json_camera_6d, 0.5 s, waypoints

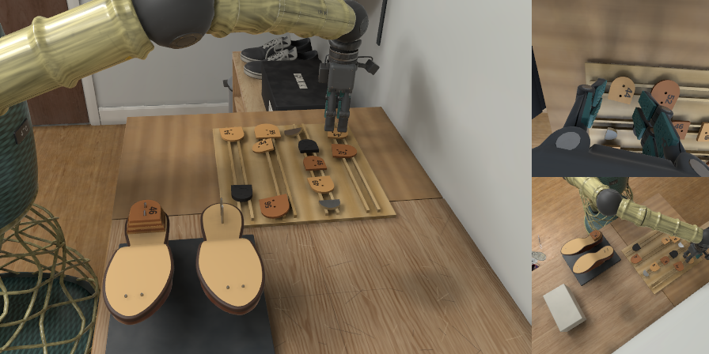R 165 -139 1237, -3 82 57, -9 57 -82, 55. Base. Camera 655, 3 -82 -58
{"arm": {"position": [0.165, -0.139, 1.237], "rotation": [0.996, 0.074, -0.055, -0.087, 0.568, -0.819], "gripper": 0.055}, "base": [0.000, 0.000, 0.000]}

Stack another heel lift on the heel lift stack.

{"arm": {"position": [0.162, -0.118, 1.251], "rotation": [0.997, 0.069, -0.047, -0.078, 0.568, -0.819], "gripper": 0.055}, "base": [0.000, 0.000, 0.000]}
